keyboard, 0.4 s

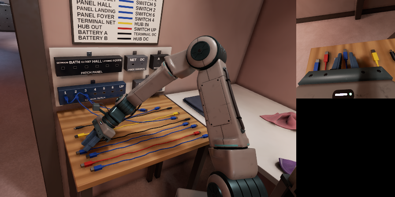R -185 522 577, -62 70 -35, -47 1 88, 24. Base. Camera 555, 5 45 89, 99 -11 0

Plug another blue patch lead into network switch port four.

> a6 f12 s3 q2
